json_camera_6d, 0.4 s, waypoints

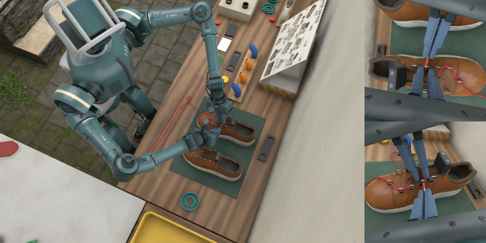R 165 43 1412, 64 -23 74, 77 28 -57, 2. L 185 -1 1418, 20 75 63, -77 -27 58, 9. Base. Camera 1392, -2 -43 -90
{"right": {"position": [0.165, 0.043, 1.412], "rotation": [0.077, -0.931, -0.357, 0.768, 0.284, -0.575], "gripper": 0.002}, "left": {"position": [0.185, -0.001, 1.418], "rotation": [-0.607, 0.598, -0.524, -0.769, -0.274, 0.577], "gripper": 0.009}, "base": [0.000, 0.000, 0.000]}

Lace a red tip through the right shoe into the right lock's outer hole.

{"right": {"position": [0.150, 0.059, 1.400], "rotation": [0.183, -0.957, -0.225, 0.769, 0.282, -0.574], "gripper": 0.000}, "left": {"position": [0.185, -0.004, 1.416], "rotation": [-0.607, 0.598, -0.524, -0.769, -0.276, 0.577], "gripper": 0.010}, "base": [0.000, 0.000, 0.000]}
